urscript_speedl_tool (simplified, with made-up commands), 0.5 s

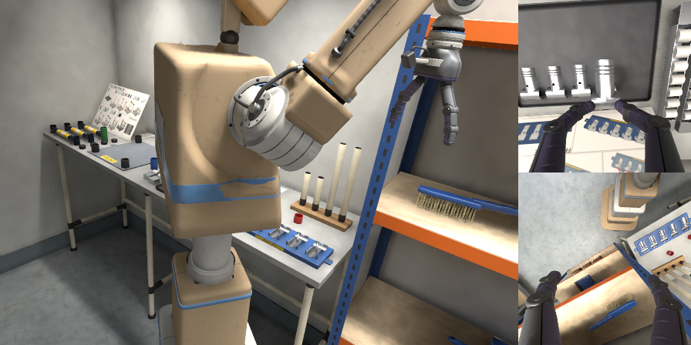R 337 138 641, 0 100 0, -34 0 94, 126, tips 0 -74 146, 0 74 147. L -183 557 1355, 0 100 0, -79 -1 61, 28, tips 0 23 146, 0 -22 146. Base. Camera 670, 4 39 92, 99 -10 0

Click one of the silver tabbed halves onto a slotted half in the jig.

right: speedl(in_tool([-0.001, 0.001, 0.000, 0.00, 0.00, 0.00]), a=5)
right: rq_move(0)
right: set_thumb([0.000, 0.000, 0.000])
right: set_index([0.000, 0.000, 0.000])
left: speedl(in_tool([0.036, -0.226, 0.004, 0.00, 0.00, 0.01]), a=5)
left: rq_move(229)
left: set_thumb([0.000, 0.000, 0.000])
left: set_index([0.000, 0.000, 0.000])
set_base([0.000, 0.000, 0.000])
